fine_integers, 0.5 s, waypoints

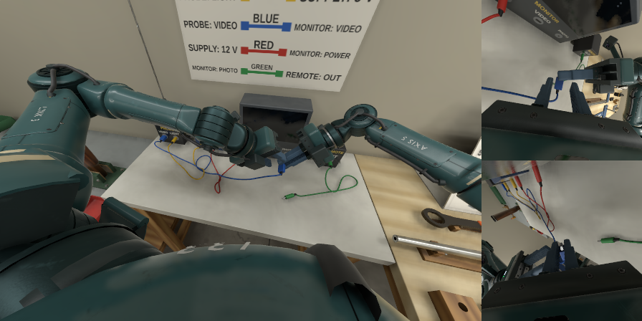R 443 66 956, -42 66 -62, 14 -63 -76, 11. L 414 88 986, 55 -47 -69, 17 -75 64, 34. Base. Head 26 46. Camera 102 36 1297, 62 31 -72, 44 -90 0
44346,6581,95610,-22444,-3944,4212,1079,41415,8793,98649,23832,4766,6501,3379,0,0,0,4594,7999

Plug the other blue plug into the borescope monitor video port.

44846,6481,95689,-22382,-4186,4246,0,41566,8351,98352,23785,4762,6544,3679,0,-1,-1,4590,7998
